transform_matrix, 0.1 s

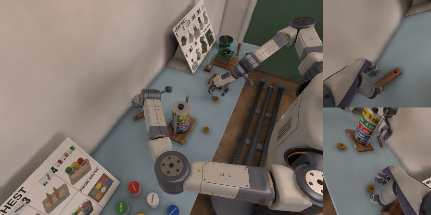R 404 -211 901, 0 0 -100, 87 50 0, 39, tips 15 20 124, 21 74 125, 4 75 125, -13 75 122, -27 77 109. L 696 51 899, 1 0 -100, -88 48 -1, 40, tips 15 -19 125, 21 -74 126, 4 -74 126, -12 -75 122, -28 -76 110. Base. Camera 311 505 1657, 33 -52 -79, -87 -50 -3
right matrix: -0.498 0.867 0.002 0.404 0.867 0.498 0.004 -0.211 0.002 0.004 -1.000 0.901; gripper: 0.039; thumb: 0.015 0.020 0.124; index: 0.021 0.074 0.125; middle: 0.004 0.075 0.125; ring: -0.013 0.075 0.122; little: -0.027 0.077 0.109
left matrix: -0.478 -0.878 0.010 0.696 -0.878 0.479 0.005 0.051 -0.009 -0.007 -1.000 0.899; gripper: 0.040; thumb: 0.015 -0.019 0.125; index: 0.021 -0.074 0.126; middle: 0.004 -0.074 0.126; ring: -0.012 -0.075 0.122; little: -0.028 -0.076 0.110
base: 0.000 0.000 0.000

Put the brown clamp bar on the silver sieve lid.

right matrix: -0.498 0.867 0.003 0.404 0.867 0.498 0.005 -0.211 0.003 0.005 -1.000 0.901; gripper: 0.040; middle: 0.004 0.074 0.125; ring: -0.013 0.075 0.121; little: -0.028 0.078 0.109
left matrix: -0.452 -0.892 0.004 0.697 -0.892 0.452 0.002 0.047 -0.004 -0.002 -1.000 0.899; gripper: 0.041; little: -0.028 -0.076 0.109
